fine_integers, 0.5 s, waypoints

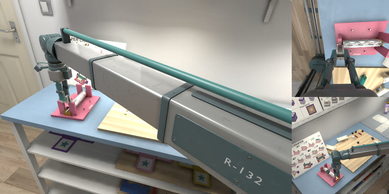R 808 -454 118, 0 0 -100, 7 -100 0, 20. Base. Camera 325 109 529, 17 -84 -52, -97 -23 5
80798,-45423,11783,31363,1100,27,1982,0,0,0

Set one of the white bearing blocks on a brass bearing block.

80789,-45420,10159,31363,1101,27,16,19,0,0
